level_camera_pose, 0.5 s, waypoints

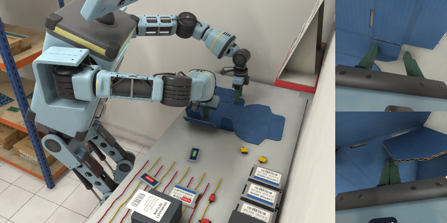R 174 789 1117, 12 95 27, -91 0 40, 0. L 351 787 1268, 4 100 -8, 40 6 91, 60. Base. Camera 806, 0 57 82, 100 1 0
R544697529512595527409500540000 L588697567504600492540506591060 B500500500

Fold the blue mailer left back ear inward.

R544699529512595527408500540005 L587699566504600492540506591060
